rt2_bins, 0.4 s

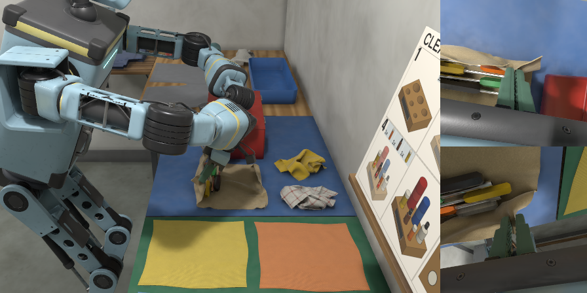R 420 -139 76, -49 2 -87, -7 -100 1, 8. L 432 18 77, -46 4 -89, 9 100 -1, 2. Base. Camera 473 -1208 769, 0 87 -48, 100 0 0

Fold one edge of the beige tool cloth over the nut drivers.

0 142 128 114 130 164 128 240 142 127 114 130 162 128 255 128 128 128
